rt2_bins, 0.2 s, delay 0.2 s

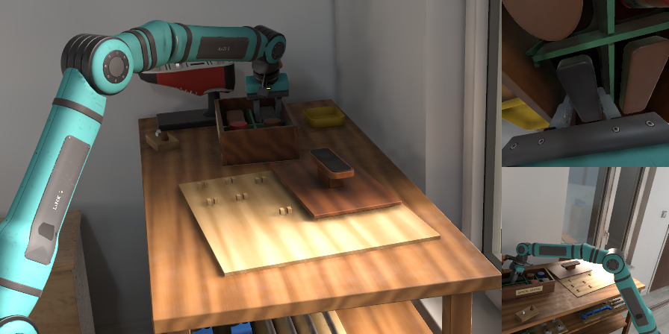R 972 258 852, 19 29 -94, -84 54 0, 44. Base. Camera -364 -1482 1472, 56 76 -33, 79 -61 -7

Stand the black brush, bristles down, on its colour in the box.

0 128 128 128 128 128 128 173 128 128 128
